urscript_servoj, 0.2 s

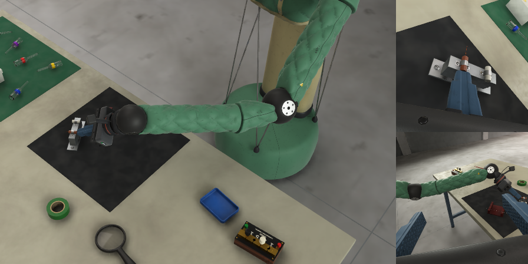R joints 11 56 7 131 110 -53 142, 611 -291 1137, 40 90 -19, 92 -38 12, 110. L joints 53 11 -39 65 -110 59 -18, 1039 -53 872, 37 -73 -57, -74 -60 30, 0. Torso joints 643. Camera 1584 881 2079, -50 -43 -75, -68 73 4
servoj([0.1869, 0.9845, 0.1151, 2.2792, 1.9250, -0.9266, 2.4809]) # right
rq_move(0) # right
servoj([0.9322, 0.1934, -0.6729, 1.1385, -1.9196, 1.0301, -0.3108]) # left
rq_move(255) # left
set_torso([0.643])

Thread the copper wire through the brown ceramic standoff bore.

servoj([0.9332, 0.1932, -0.6733, 1.1371, -1.9194, 1.0312, -0.3107]) # left
rq_move(174) # left
